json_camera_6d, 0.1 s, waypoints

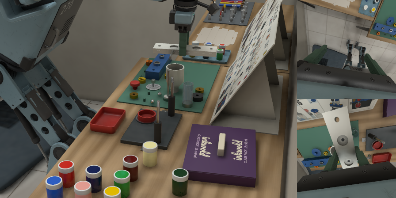R 106 -152 1486, -1 89 45, -19 44 -88, 48. L 17 -561 1900, 0 90 45, -26 43 -86, 110. Camera 703, 1 -89 -45
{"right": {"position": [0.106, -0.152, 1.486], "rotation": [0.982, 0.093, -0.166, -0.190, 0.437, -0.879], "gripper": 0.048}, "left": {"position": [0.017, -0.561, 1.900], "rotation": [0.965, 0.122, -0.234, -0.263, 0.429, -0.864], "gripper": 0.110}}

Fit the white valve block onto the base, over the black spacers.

{"right": {"position": [0.094, -0.137, 1.446], "rotation": [0.858, 0.237, -0.456, -0.514, 0.380, -0.769], "gripper": 0.038}, "left": {"position": [0.017, -0.561, 1.900], "rotation": [0.965, 0.122, -0.234, -0.263, 0.429, -0.864], "gripper": 0.110}}
